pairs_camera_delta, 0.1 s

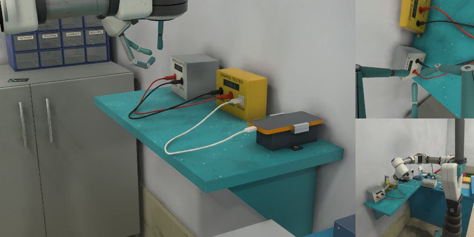R -47 -161 1330, 63 52 57, -73 66 21, 30, tips 0 -21 168, 19 11 167, -18 10 167. Camera 375, -1 -95 -31

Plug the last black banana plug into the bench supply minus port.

position x=-6 y=-10 z=-6 rotation rx=-0.1 ry=+0.1 rz=+0.1 grip=+1 thumb thumb_x=+0 thumb_y=+0 thumb_z=+0 index index_x=+0 index_y=+0 index_z=+0 middle middle_x=+0 middle_y=+0 middle_z=+0
